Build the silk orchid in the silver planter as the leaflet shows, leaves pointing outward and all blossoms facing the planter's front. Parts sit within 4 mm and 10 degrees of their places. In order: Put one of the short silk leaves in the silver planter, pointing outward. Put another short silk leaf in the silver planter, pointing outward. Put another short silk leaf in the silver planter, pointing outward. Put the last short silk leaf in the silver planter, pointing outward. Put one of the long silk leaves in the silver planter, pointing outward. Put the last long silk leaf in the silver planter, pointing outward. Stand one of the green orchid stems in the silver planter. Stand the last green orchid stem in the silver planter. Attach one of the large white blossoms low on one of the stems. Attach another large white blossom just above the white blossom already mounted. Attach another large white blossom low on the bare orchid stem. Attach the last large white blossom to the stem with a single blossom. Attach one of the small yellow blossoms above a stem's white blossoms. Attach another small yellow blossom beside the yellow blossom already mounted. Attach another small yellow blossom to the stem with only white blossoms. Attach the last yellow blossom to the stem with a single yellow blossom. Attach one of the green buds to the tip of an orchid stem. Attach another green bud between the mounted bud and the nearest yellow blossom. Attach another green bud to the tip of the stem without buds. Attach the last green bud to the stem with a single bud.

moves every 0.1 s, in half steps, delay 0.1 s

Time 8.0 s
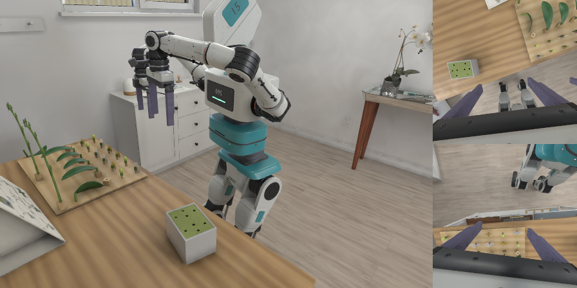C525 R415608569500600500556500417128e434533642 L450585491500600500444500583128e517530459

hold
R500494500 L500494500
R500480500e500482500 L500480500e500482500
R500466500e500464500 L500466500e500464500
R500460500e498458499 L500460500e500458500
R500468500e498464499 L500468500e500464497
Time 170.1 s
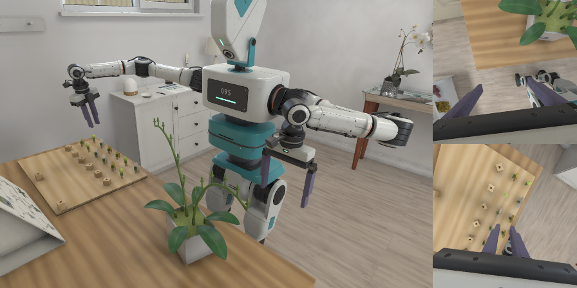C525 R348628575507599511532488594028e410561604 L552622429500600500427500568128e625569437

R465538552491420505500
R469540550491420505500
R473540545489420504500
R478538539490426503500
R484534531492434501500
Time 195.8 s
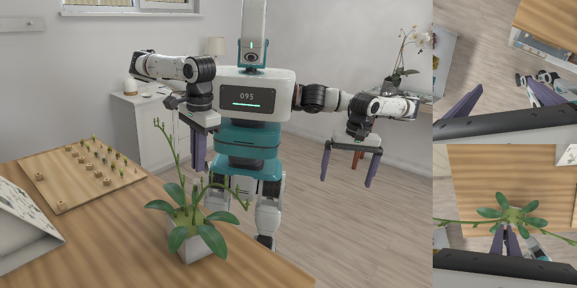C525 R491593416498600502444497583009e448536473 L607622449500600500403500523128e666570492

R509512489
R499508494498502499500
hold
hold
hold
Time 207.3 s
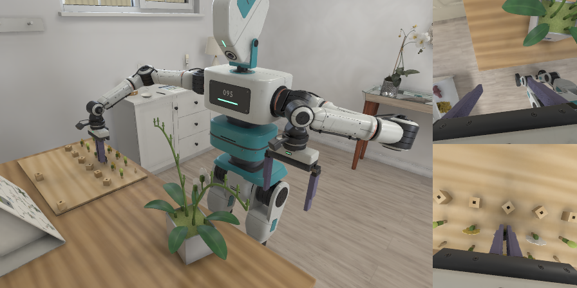C525 R360663552496600496428500570009e413569604 L553622425500600500427500568128e626570433

R518430493
R541422483501502498500
R565416472501504498500
R585420462501504498500
R594428456501504496500
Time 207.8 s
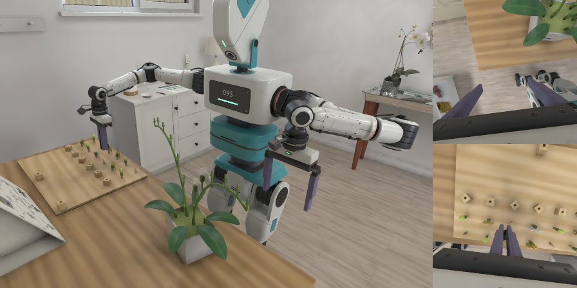C525 R371642547496600496429500571009e417567611 L553622425500600500427500568128e626570433

R599436453501506496500
R603442448
R604446444500504497500e490476477
R605450442501504496500
R605452439501504496500
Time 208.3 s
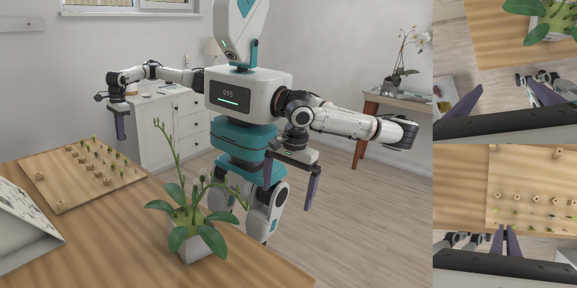C525 R398625533497600497433500574009e415562608 L553622425500600500427500568128e626570433

R604456437500504497500
R604458434500504497500
R605460429500504497500e477448415
R603462425500504497500
R600462423500504497500
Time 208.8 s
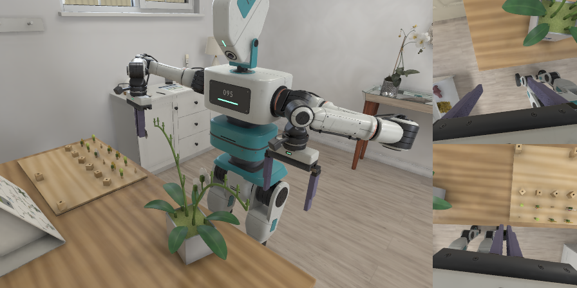C525 R426613516497600497435500576009e409550587 L553622425500600500427500568128e626570433

R599464420499504494500
R597466416499504494500e511446385
R594468414500504497500e523446381
R592470410498506499500e533452382
R588472406e542462383
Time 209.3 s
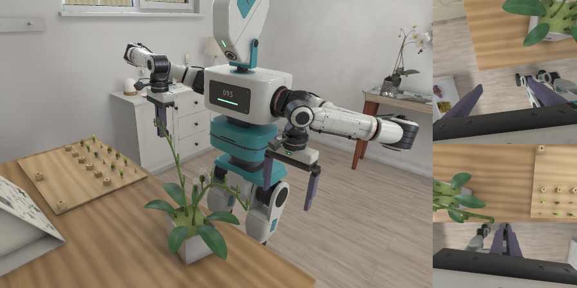C525 R452604494498600498438500579009e414536555 L553622425500600500427500568128e626570433

R584474401498504496500e551470388
R578480396498506496500
R571482391498506499500
R562488384498506499500
R552498381497506498500
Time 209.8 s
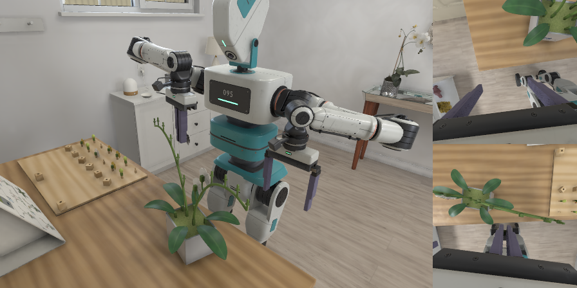C525 R473597467499600499442500582009e431531525 L553622425500600500427500568128e626570433

R532514386497506498500
R515526395497504498500
R498538420496504499500
R489544449
R488534473
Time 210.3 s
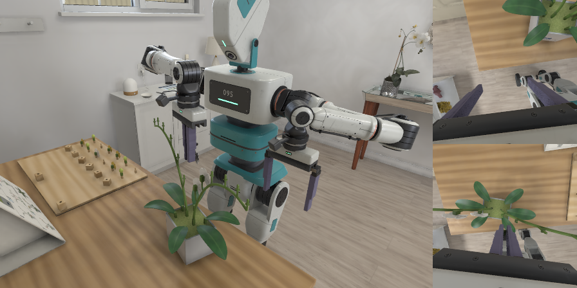C525 R479603441500600498446502584009e445539509 L553622425500600500427500568128e626570433

R491520488
R496510495500500500500
hold
hold
hold
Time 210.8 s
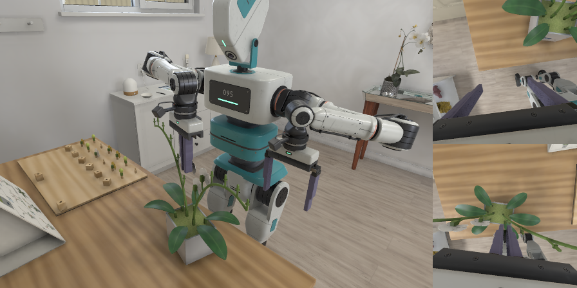C525 R478607439500600498446502584009e445540508 L553622425500600500427500568128e626570433

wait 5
R498500499
R494502498
R492502497
R491502495
R492502494
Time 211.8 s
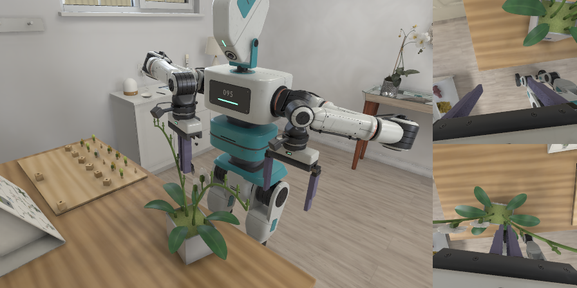C525 R476607438500600498446502584009e445541508 L553622425500600500427500568128e626570433

R492502494
R491504495
R491504495
R492504494
R495506496
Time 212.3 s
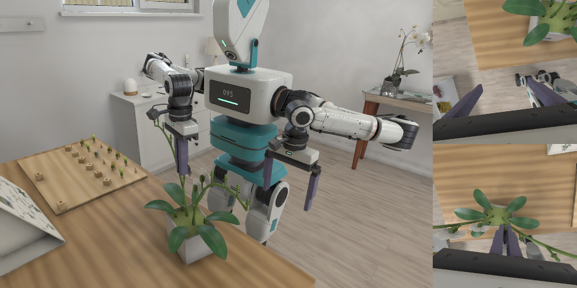C525 R474608436501600498446502584009e445542507 L553622425500600500427500568128e626570433

R497510498
R498510499
R500510500
R500508500
R500506500
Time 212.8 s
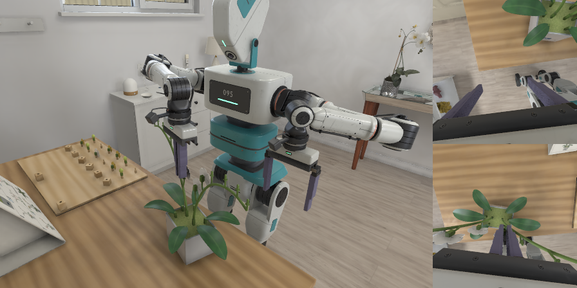C525 R474611436500600498446502584009e445543507 L553622425500600500427500568128e626570433

R500508500
R500512500
hold
hold
hold
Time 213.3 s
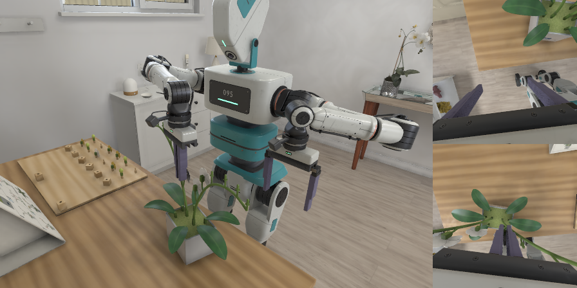C525 R474613436500600498446502584009e444544507 L553622425500600500427500568128e626570433

R500500500500500500510
R500500500500500500507
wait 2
R498494499
R495476496
R491458495
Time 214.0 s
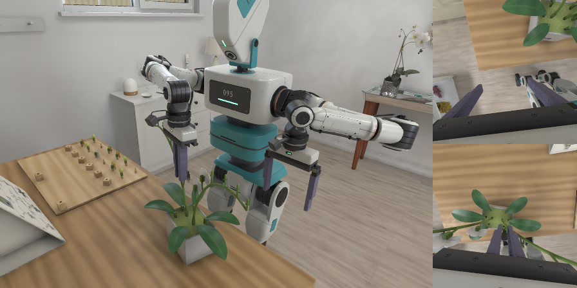C525 R473611436500600498446502584016e445543507 L553622425500600500427500568128e626570433

R489448494
R478452499
R459470511500498500500
R433488524500496500500
R411504540500496500500
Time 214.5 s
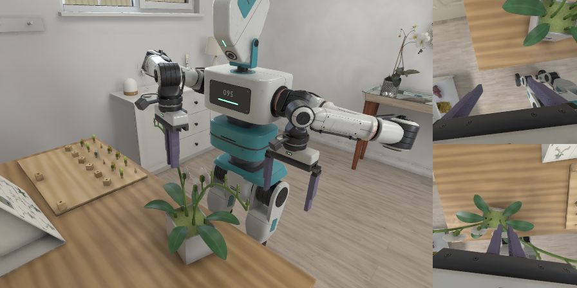C525 R464601437500600498445502583016e441540511 L553622425500600500427500568128e626570433

R400514554500496503500
R397520565500494503500
R399522572500494500512
R401524576500496500500
R403526580502496501500e447508583
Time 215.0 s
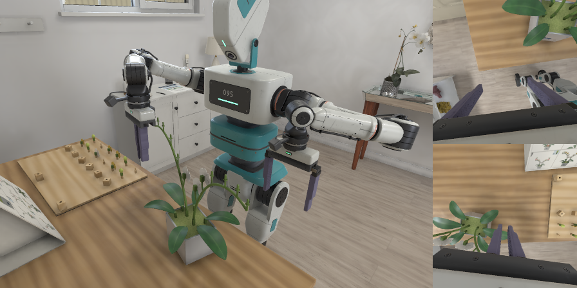C525 R436606455500600496441503581016e421542531 L553622425500600500427500568128e626570433

R407526582502496501500
R408524583502496501500
R408524586502496501500
R410526587502496501500
R413526590502496501500
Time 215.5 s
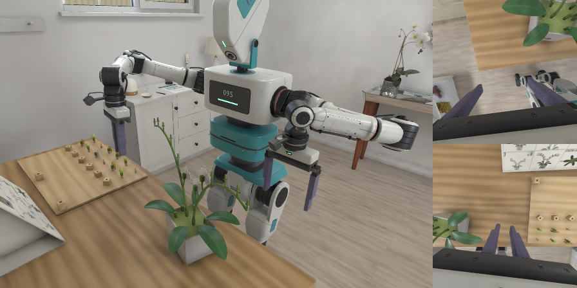C525 R410613478499600497438502578028e410547555 L553622425500600500427500568128e626570433

R415526591502496501500
R416526592e491518581
R419526592502498501500
R419526592502496501500
R420528595502496501500
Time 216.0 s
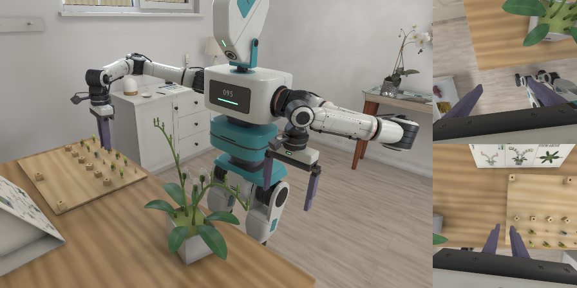C525 R387620503498600497435501576028e407553578 L553622425500600500427500568128e626570433

R421528596500496500500
R423530597500496500500
R423530597500496503500
R424530595500496503500
R426532597502496501500e512514537
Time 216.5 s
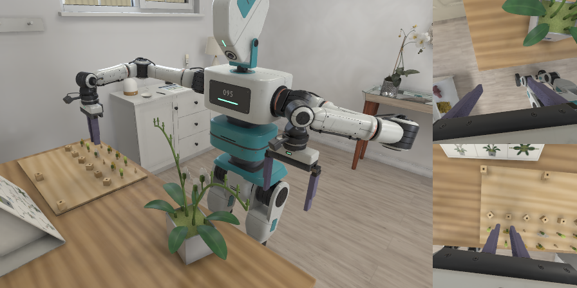C525 R366629529498600496432501573028e409561594 L553622425500600500427500568128e626570433

R426534597500496503500e508508526
R428536596500496503500
R432538594500496503500
R438542591500496503500
R449544577500496503500
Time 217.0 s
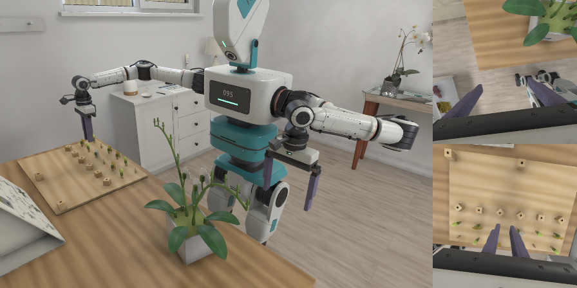C525 R346639555497600496429501571028e411564599 L553622425500600500427500568128e626570433

R462542556
R478536536502498501500
R491526518
R498514506
R499506502
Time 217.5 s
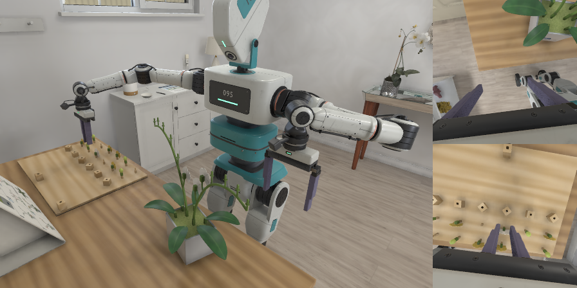C525 R341647565497600496428500570028e410567598 L553622425500600500427500568128e626570433

R500502500
hold
hold
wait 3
R500500497
hold
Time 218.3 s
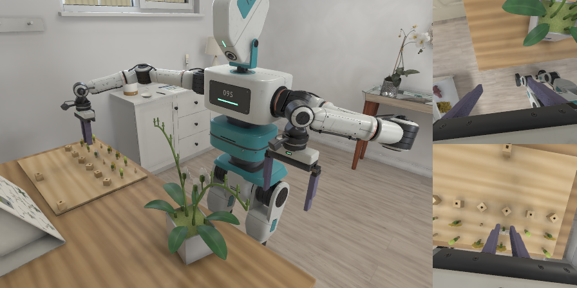C525 R341648564497600497428500570028e410567598 L553622425500600500427500568128e626570433

hold
hold
R502514504
R507530508
R508544509
R508552509
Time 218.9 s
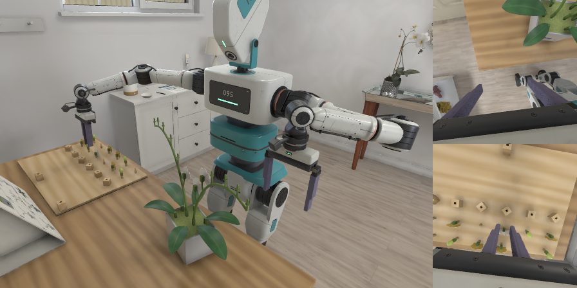C525 R342652565497600497428500570028e410569598 L553622425500600500427500568128e626570433

R508556509
R507550508
R505536506
R503524502
R502512501
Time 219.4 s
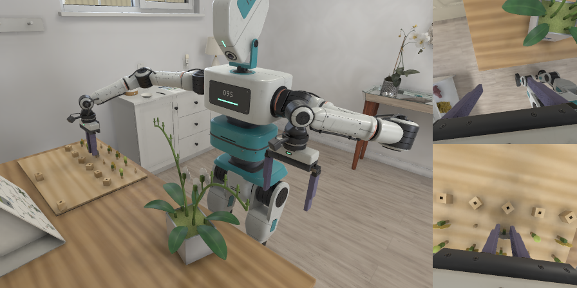C525 R343664567497600497428500570028e410572598 L553622425500600500427500568128e626570433

hold
hold
R500500500500500500472
hold
hold
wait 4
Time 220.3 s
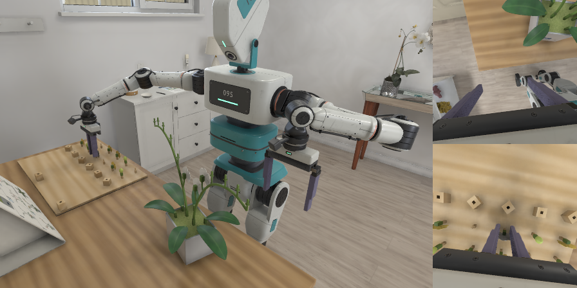C525 R343666567497600497428500570011e410572598 L553622425500600500427500568128e626570433

hold
hold
hold
R500478500
R502456497
R508442483
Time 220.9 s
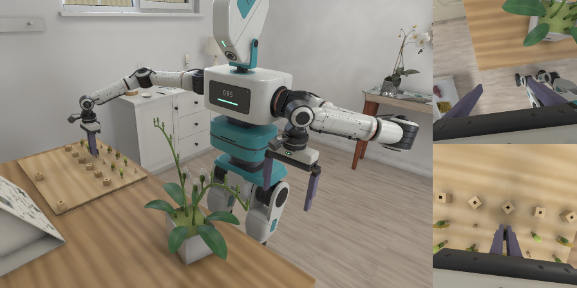C525 R344661567496600496428500570009e411571600 L553622425500600500427500568128e626570433

R516438467501502498500
R530436438e502476501
R544436413501504498500e499476494
R553440399500506497500e495478484
R555446393500504497500e491480473
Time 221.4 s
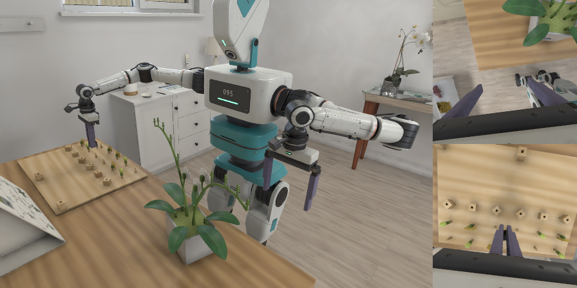C525 R353644549497600497431500572009e411565600 L553622425500600500427500568128e626570433

R557450390500504497500e485478458
R560452390e485476453
R561454391500504500500e484476445
R561454391498504499500e486472439
R561456391500504497500e490474434
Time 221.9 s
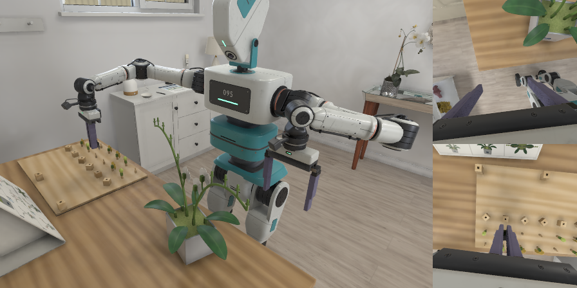C525 R370630519497600497433500574009e407558586 L553622425500600500427500568128e626570433

R564458390500504497500
R567458393498504499500
R571458395500504500500
R574458398
R574458398498504499500
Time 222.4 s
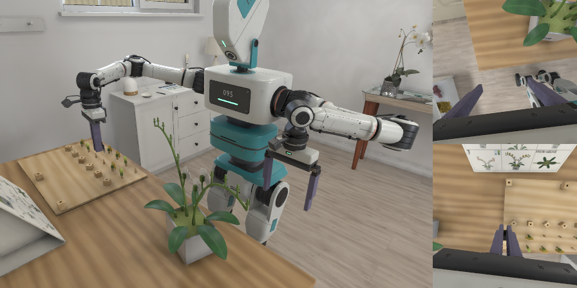C525 R389619490498600498436500577009e407552564 L553622425500600500427500568128e626570433

R577458400498504499500e519470416
R582458404498504499500e526468414
R585458409e532470416
R590458413498504499500
R595458416498504499500
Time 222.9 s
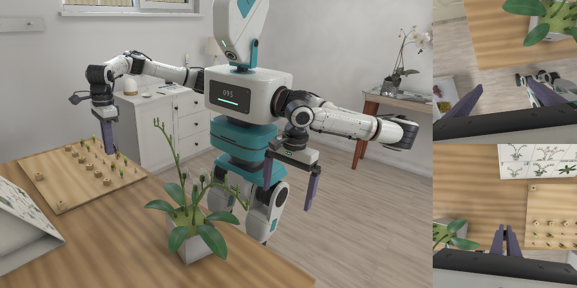C525 R412607464499600498439501579009e415544541 L553622425500600500427500568128e626570433

R600458423498504499500
R605460432500504500500
R612460440500504500500
R617464453500506497500
R622466466500506497500
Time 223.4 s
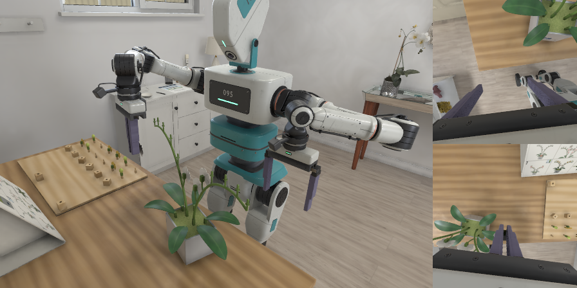C525 R442596447499600498443501582009e430538522 L553622425500600500427500568128e626570433

R622474483498506499500
R614482497498506499500
R594494509
R570502514501502498500
R540510511
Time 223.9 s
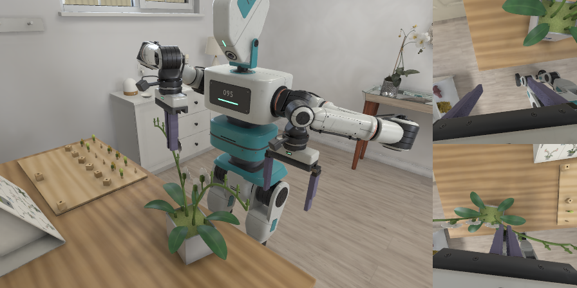C525 R470592446500600498446502584009e439533516 L553622425500600500427500568128e626570433

R516512505
hold
hold
hold
hold
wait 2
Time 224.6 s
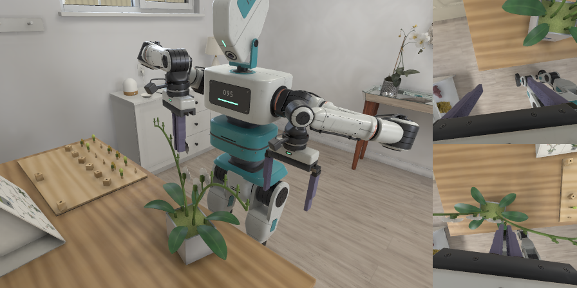C525 R472594447500600498446502584009e439533516 L553622425500600500427500568128e626570433

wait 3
R498500499
R495502496
R492502494
R492502494
R491502495
R491504495
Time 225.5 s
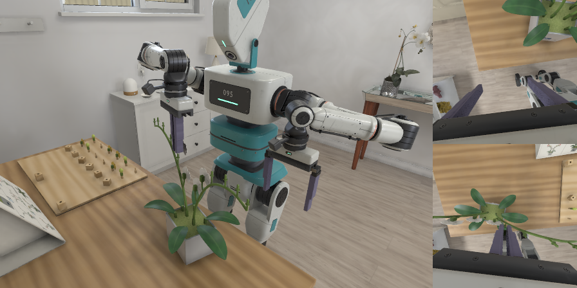C525 R470594446500600498446502584009e439534515 L553622425500600500427500568128e626570433

R491504495
R494506495
R495508496
R497510498
R498508499
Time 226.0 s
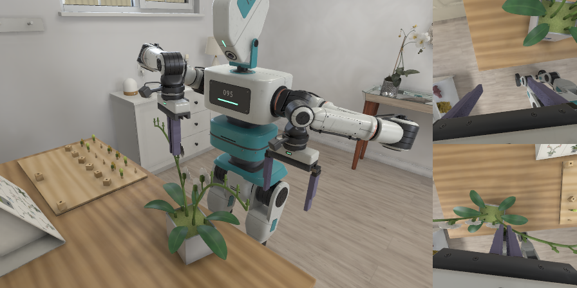C525 R468596445500600498446502584009e439535515 L553622425500600500427500568128e626570433

R500506500
R500508500
R500510500
R500510500
R500508500
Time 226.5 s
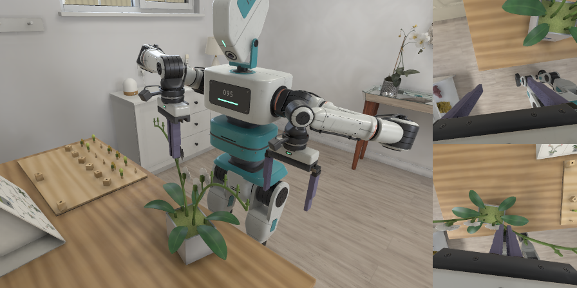C525 R468598445500600498446502584009e438536515 L553622425500600500427500568128e626570433

hold
hold
R500500500498500499510
R500500500498500499507
R500500500500500500500
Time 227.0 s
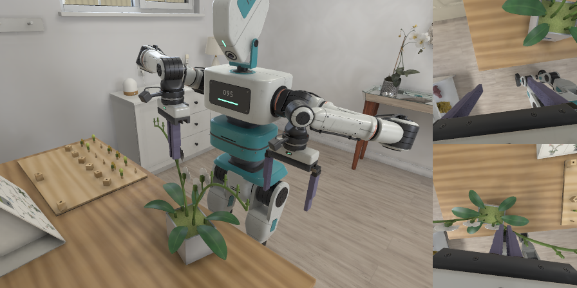C525 R468599445501600497446503584009e438536515 L553622425500600500427500568128e626570433

hold
R500498500
R497482498
R494464495
R491452495
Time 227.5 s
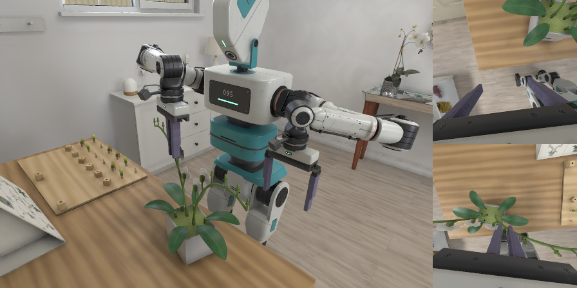C525 R467595444500600498446502584016e439535515 L553622425500600500427500568128e626570433

R485446496
R464462510
R439486526500496500500
R416508547500494500500e446496554
R404524562500494503512e432504572
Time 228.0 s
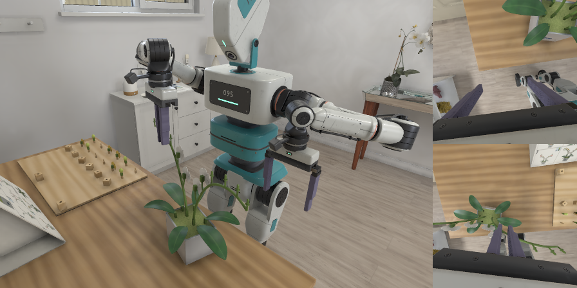C525 R455588449500600497444502583016e433532522 L553622425500600500427500568128e626570433

R401534573500492503500
R402542578502492501500
R402544581502494501500
R405546584502494501500
R408546586502494501500
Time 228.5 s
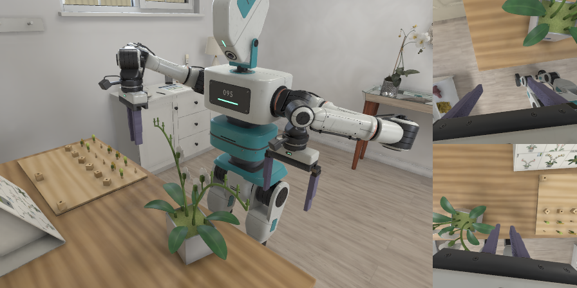C525 R427599470499600497439502579028e415539546 L553622425500600500427500568128e626570433

R413548587502496501500
R414550588502496501500e474530593
R414552588502494501500
R416552589500494503500
R419554592500496503500
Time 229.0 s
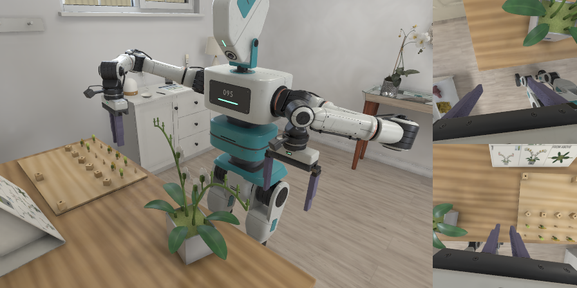C525 R404613494498600497435501576028e407549571 L553622425500600500427500568128e626570433

R422556591502496501500
R425558591500494500500
R426562589499494502500
R428566591500494503500e514528567
R437572585502494501500
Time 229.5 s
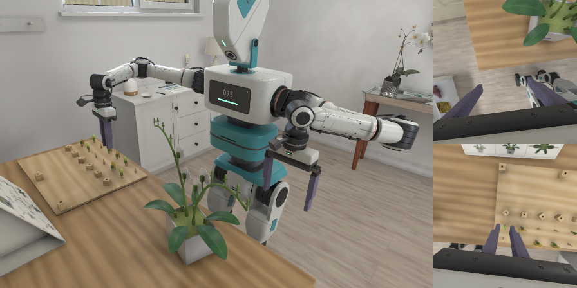C525 R383630519497600496431501572028e409560593 L553622425500600500427500568128e626570433

R446574577502494501500
R462570559
R477560540500498503500
R490544523
R497526510
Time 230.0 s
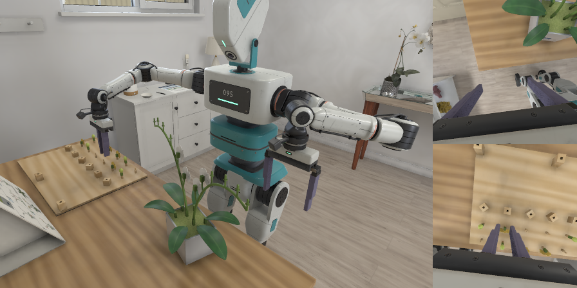C525 R373647534497600497428500570028e411565600 L553622425500600500427500568128e626570433

R502510501
hold
hold
R500500500
R500502500
R502516501
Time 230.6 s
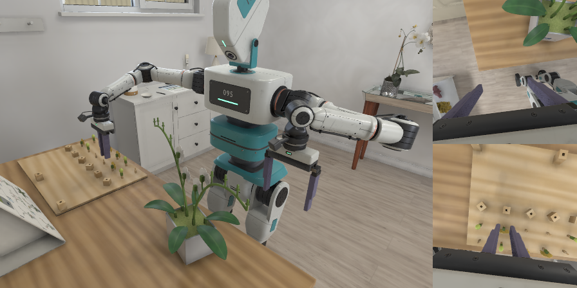C525 R374649534496600497429500570028e411566600 L553622425500600500427500568128e626570433

R505536504
R507556508
R510566510498500499500
R508558509
R506540505
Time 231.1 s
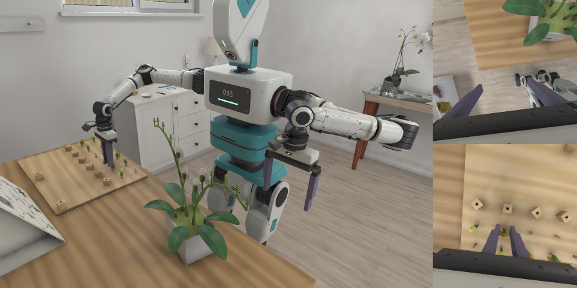C525 R375663536497600497429500570028e411569600 L553622425500600500427500568128e626570433

R503520502
R502508501
hold
R500500500500498500472
hold
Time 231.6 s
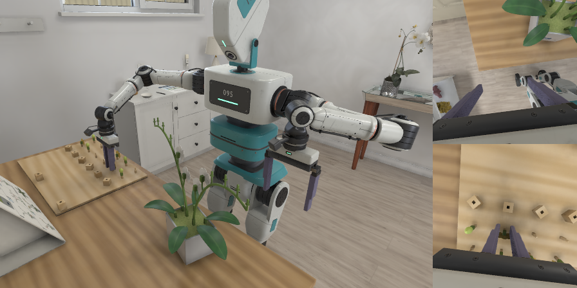C525 R376666536497600496428500570028e411570600 L553622425500600500427500568128e626570433

hold
hold
hold
hold
hold
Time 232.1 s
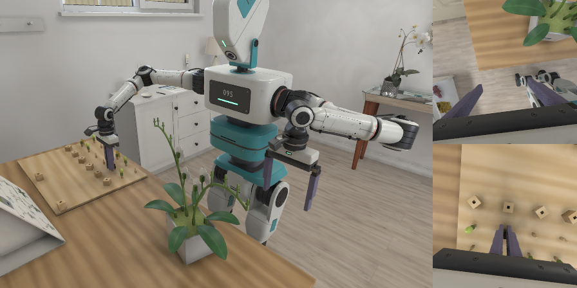C525 R376666536497600496428500569009e411570600 L553622425500600500427500568128e626570433

hold
R500480500
R501458498
R502440494e504482508 Le501500498
R508430486500502500500e504478505
R520416465501504498500
